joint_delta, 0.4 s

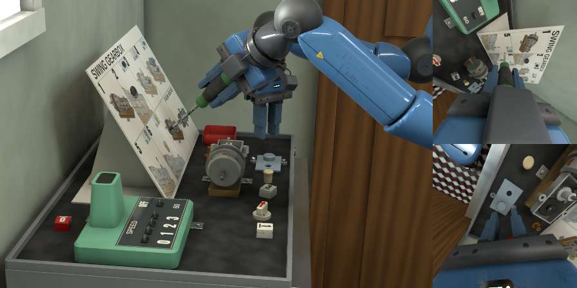R joints -8 26 81 0 -107 52, 585 -142 75, 0 0 -100, 69 72 0, 28. L joints -1 19 109 20 -84 69, 652 135 238, 66 -34 -67, 59 -31 74, 30. Torso joints 845. Base. Camera 428 1333 596, 17 -92 -35, -98 -18 2

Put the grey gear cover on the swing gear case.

R502491524499483855503 L500500501500500500470 B500500500
